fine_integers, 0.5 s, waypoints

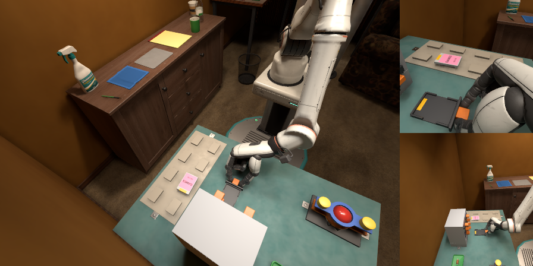R 629 77 17, 51 5 -86, 10 -99 0, 11, tips 21 44 176, 23 89 178, 9 64 89, -14 59 80, -31 59 73. Base. Camera 939 200 719, -46 -43 -78, -61 79 -7
62932,7730,1743,-30014,-1540,-8215,1079,2071,4414,17590,2307,8888,17809,926,6357,8906,-1423,5947,7985,-3108,5926,7256,0,0,0

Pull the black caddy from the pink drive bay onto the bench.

62893,7768,2121,-30034,-1410,-8236,2619,2118,3049,17624,2129,10161,17774,930,6216,9997,-1410,5708,8910,-3043,5615,8221,-10,-32,0
